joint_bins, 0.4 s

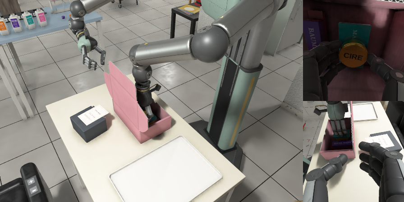R joints 81 15 -110 29 -58 74 104, 651 -80 221, -22 84 -50, 97 25 0, 21, tips 0 -21 145, 23 19 146, 0 19 146, -23 19 146. L joints 80 30 -110 90 -65 -9 75, 515 164 64, 1 0 -100, -26 97 0, 50, tips 0 34 145, 23 -30 146, 0 -34 147, -23 -19 147. Torso joints 847. Base. Camera 735 883 805, -26 -71 -66, -94 34 0

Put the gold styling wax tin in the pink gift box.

128 128 129 129 127 127 127 44 128 128 128 128 128 128 128 128 128 128 128 128 128 128 128 129 128 128 129 113 128 132 129 128 124 128 128 125 128 128 124 128 128 128 128 128
